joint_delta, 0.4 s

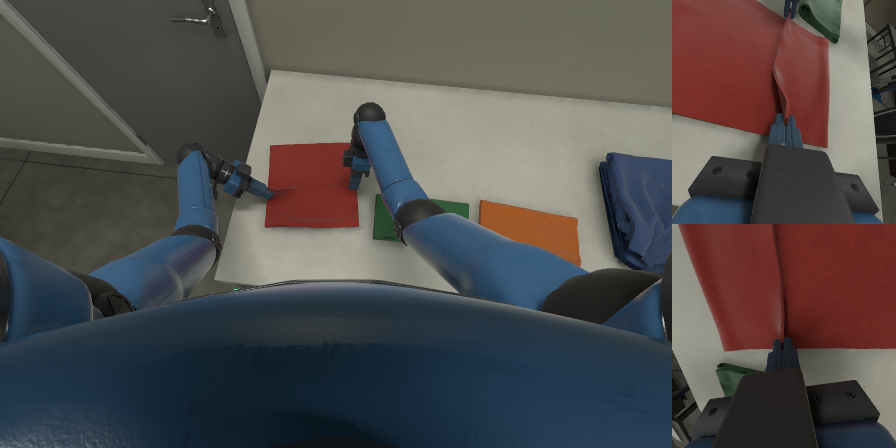R joints -14 31 55 12 -101 -77, 525 -55 853, -31 13 -94, 95 5 -31, 3. L joints 20 23 53 44 -105 -98, 494 203 854, -17 -78 -61, -95 -4 31, 3. Torso joints 754. Base. Head 0 69. Camera 86 0 1653, 36 0 -93, 0 -100 0

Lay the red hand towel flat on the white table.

R498498525488515503535 L507500517502511476535 B500500500
